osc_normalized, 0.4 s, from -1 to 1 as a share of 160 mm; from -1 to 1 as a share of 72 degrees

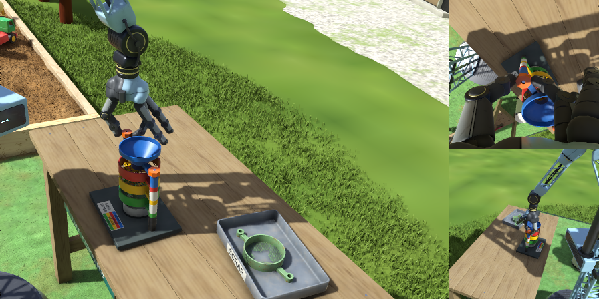R 306 451 987, 0 0 -100, 87 49 0, 28, tips 0 -28 176, 30 117 163, 0 23 178, -30 112 168. Base. Camera 1096 -392 1652, -41 75 -52, 83 54 12

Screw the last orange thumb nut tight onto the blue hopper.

[0.000, 0.001, -0.002, 0.000, -0.003, 0.028, 0.55, 0.000, -0.030, 0.000, 0.000, 0.000, 0.000, 0.000, 0.029, 0.001, 0.000, 0.000, 0.000, 0.000, 0.000, 0.000]
